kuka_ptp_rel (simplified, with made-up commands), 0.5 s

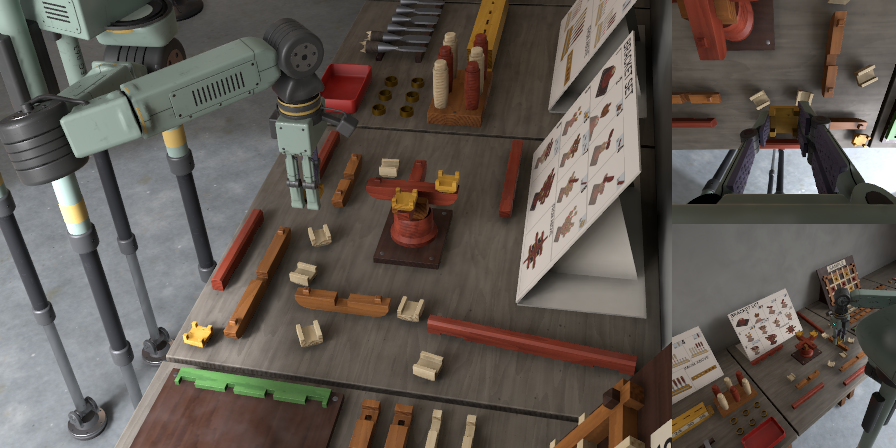R joints 73 101 -74 132 -71 94 45, 562 -29 154, -1 0 -100, 27 -96 0, 33. Torso joints 586. Base. Camera 1242 -910 939, -46 64 -61, 84 53 -8

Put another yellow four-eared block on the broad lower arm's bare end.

PTP_REL {A1 -17.73, A2 3.52, A3 -4.56, A4 -8.91, A5 -0.33, A6 -2.71, A7 7.69}
GRIP(0.0)
